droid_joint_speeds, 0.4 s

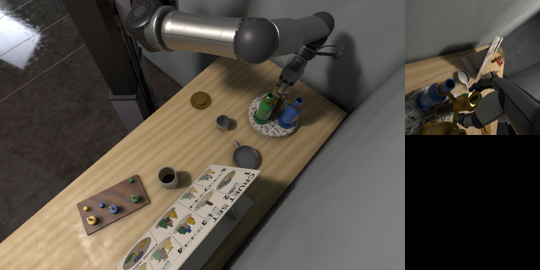R joints 115 33 48 89 108 101 -7, 465 -216 181, 0 0 -100, -63 -78 0, 48, tips 12 9 104, 20 70 105, 6 70 105, -8 34 55. Torso joints 834. Base. Camera 188 -687 873, 1 42 -91, 100 -2 0

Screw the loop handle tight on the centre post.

[0.06, 0.00, 0.01, 0.00, 0.03, 0.05, -0.02, 0.32, 0.000, -0.005, 0.000, 0.000, 0.005, 0.000, 0.000, 0.003, 0.000, 0.000, 0.000, 0.000, 0.000, 0.000, 0.000, 0.000]
